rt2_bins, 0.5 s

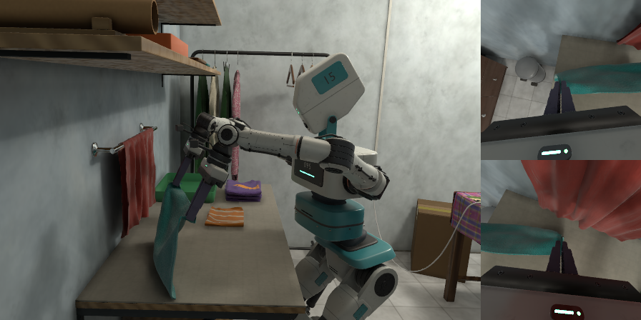R 610 -193 963, 44 -5 -90, -15 -99 -3, 4. L 651 181 963, 44 -5 -90, -7 -100 3, 4. Base. Camera 920 1198 1349, -37 -90 -20, -93 38 3

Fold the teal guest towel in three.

0 97 132 102 128 131 128 243 96 132 102 129 131 129 255 128 128 128
